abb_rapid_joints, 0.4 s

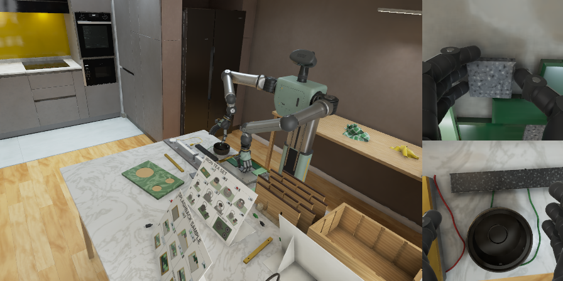R joints 98 65 -118 127 -62 -33 -124, 488 -321 154, 42 -8 -91, -1 -100 9, 114, tips 0 -66 145, 23 65 147, 0 65 146, -23 65 147. L joints 83 1 -114 79 -67 -3 -104, 484 -30 40, 0 2 -100, -6 -100 -2, 50, tips 0 32 144, 23 -21 144, 0 -35 147, -23 -34 147. Torso joints 892. Base. Camera 1661 1023 1080, -56 -68 -47, -79 61 7
T_ROB_R: MoveAbsJ [97.9,64.7,-117.8,126.9,-61.9,-33.3,-123.9], vmax, fine, tool0;
T_ROB_R: g_MoveTo 114.0;
T_ROB_R: Set_thumb [0.0,-66.4,145.0];
T_ROB_R: Set_index [23.0,65.1,146.7];
T_ROB_R: Set_middle [0.0,65.3,146.5];
T_ROB_R: Set_ring [-23.0,64.5,146.7];
T_ROB_L: MoveAbsJ [82.6,0.8,-113.6,79.4,-66.6,-3.4,-104.1], vmax, fine, tool0;
T_ROB_L: g_MoveTo 49.7;
T_ROB_L: Set_thumb [0.0,32.2,144.1];
T_ROB_L: Set_index [23.0,-21.0,144.5];
T_ROB_L: Set_middle [0.0,-35.2,146.9];
T_ROB_L: Set_ring [-23.0,-33.6,146.9];
Set_torso [892.5];
Set_base [0.0,0.0,0.0];

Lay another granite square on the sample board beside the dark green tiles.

T_ROB_R: g_MoveTo 113.7;
T_ROB_R: Set_thumb [0.0,-66.1,145.3];
T_ROB_R: Set_index [23.0,64.8,146.7];
T_ROB_R: Set_middle [0.0,64.9,146.6];
T_ROB_R: Set_ring [-23.0,64.6,146.6];
T_ROB_L: MoveAbsJ [82.6,0.7,-113.7,79.2,-66.6,-3.3,-104.1], vmax, fine, tool0;
T_ROB_L: g_MoveTo 66.8;
T_ROB_L: Set_thumb [0.0,43.9,145.1];
T_ROB_L: Set_index [23.0,-37.5,146.6];
T_ROB_L: Set_middle [0.0,-41.5,146.9];
T_ROB_L: Set_ring [-23.0,-40.8,146.9];
